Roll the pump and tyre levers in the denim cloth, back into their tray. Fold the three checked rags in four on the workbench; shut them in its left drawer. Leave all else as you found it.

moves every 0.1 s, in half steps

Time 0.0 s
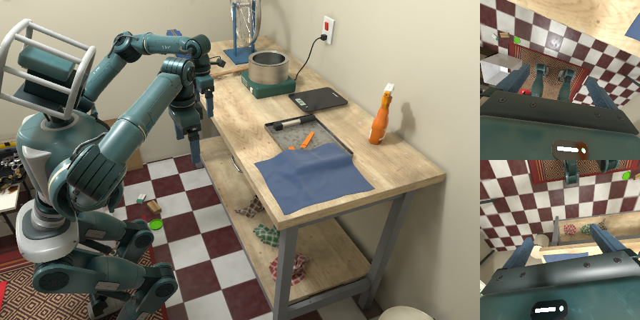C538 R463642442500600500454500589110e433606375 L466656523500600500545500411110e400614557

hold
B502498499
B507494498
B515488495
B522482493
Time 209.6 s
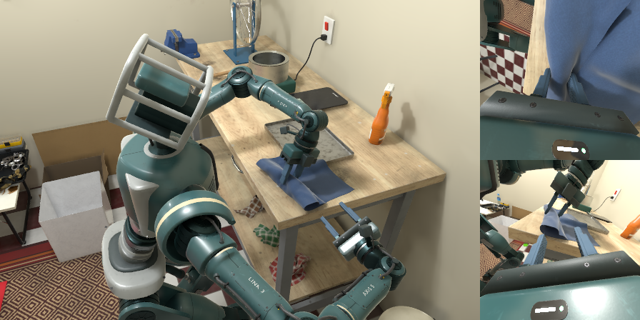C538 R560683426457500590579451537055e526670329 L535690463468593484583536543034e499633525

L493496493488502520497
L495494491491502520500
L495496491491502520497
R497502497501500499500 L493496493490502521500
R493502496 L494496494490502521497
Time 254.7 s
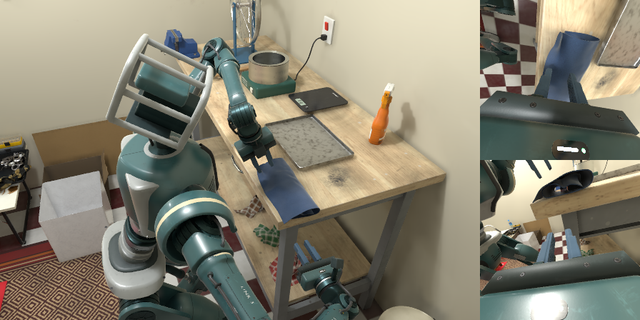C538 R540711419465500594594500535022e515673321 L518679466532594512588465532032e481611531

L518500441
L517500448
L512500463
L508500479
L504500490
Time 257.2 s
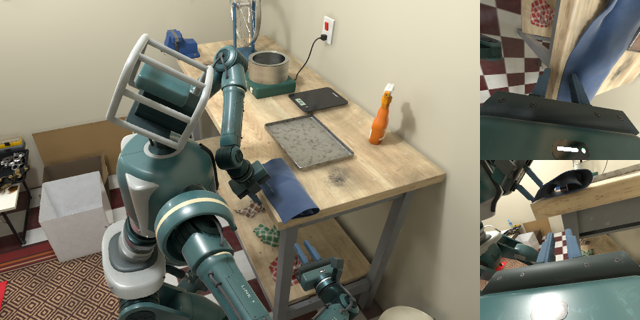C538 R540711419465500594594500535022e515672321 L517697452550585518580447529037e491609506

L500506500
hold
hold
hold
hold
hold
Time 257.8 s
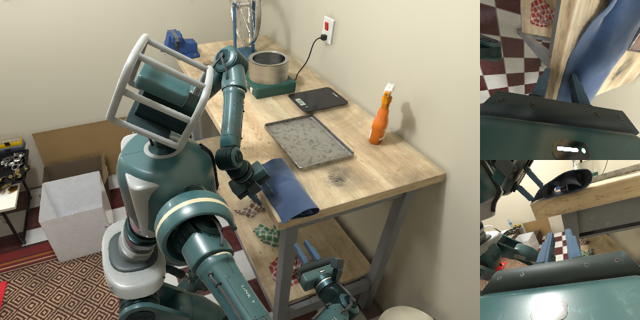C538 R540711419465500594594500535022e515672321 L517697452550585518580447529037e491609506

hold
hold
hold
L497502500
L494502500
L492502497
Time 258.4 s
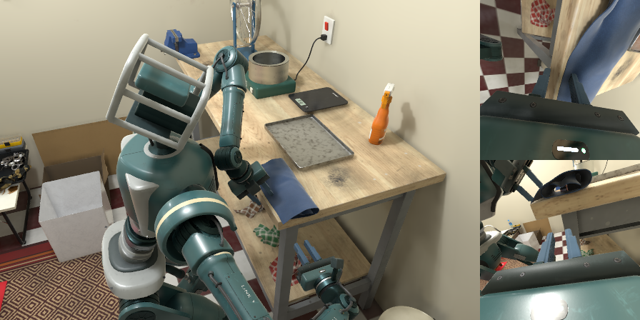C538 R540711419465500594594500535022e515672321 L517697452550585518580447529037e491609506

L489502497
L486502494
L486502494
L486502494
L487502495
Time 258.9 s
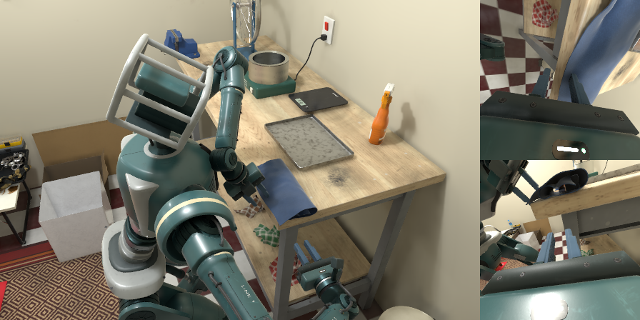C538 R540711419465500594594500535022e515672321 L513697451550585518579447529037e491609504

L489502497
hold
L496502498
hold
hold
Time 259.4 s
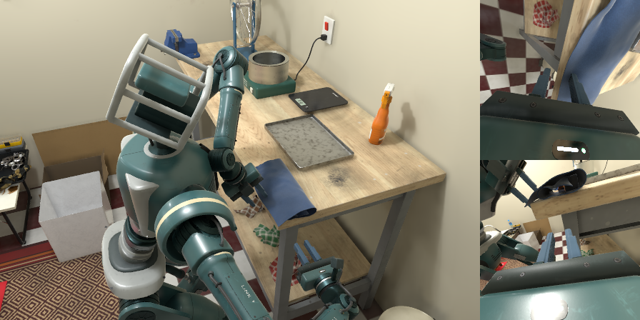C538 R540711419465500594594500535022e515672321 L512697451550585518579447529037e491608503

hold
L503498500500500500494
L507494502
L510490504500500500494
L514488506499500501494
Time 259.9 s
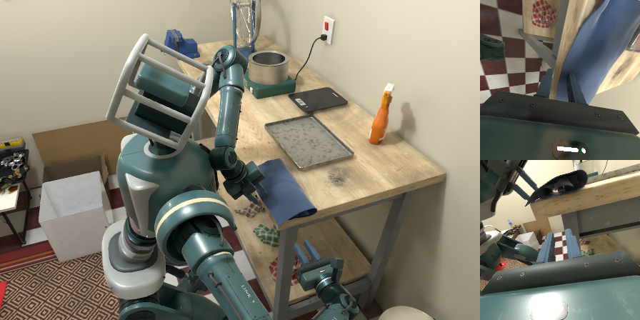C538 R540711419465500594594500535022e515672321 L514695451550585518579447529025e490608504

L514488506500500500494
L510492504500500500494
L506496500500500500494
L503500500500500500494
L500500500500500500494
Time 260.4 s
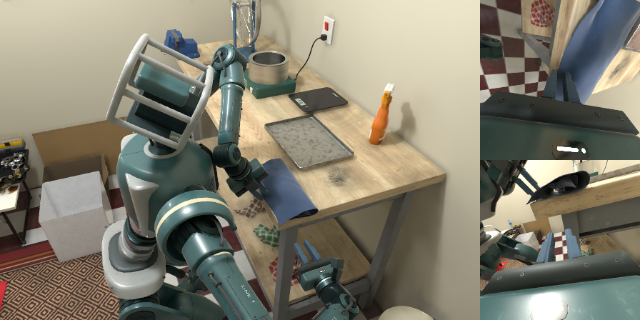C538 R540711419465500594594500535022e515672321 L516694452550585518580447529010e490608507

L500500500500500500496
L500500500500500500497
hold
L500500500500500500497
hold
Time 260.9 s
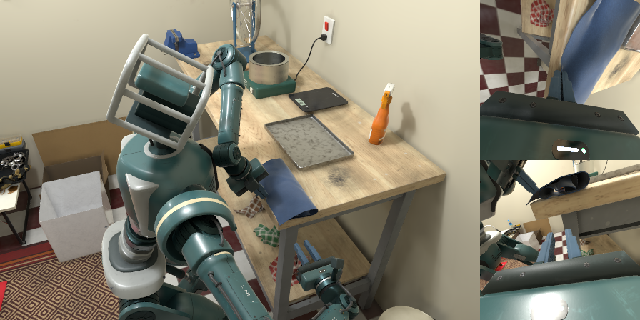C538 R540710419465500594594500535022e515672321 L516693452550585518579447530002e490608507

hold
hold
hold
L500502500501500501504
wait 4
R501498501500500500533 L499498501
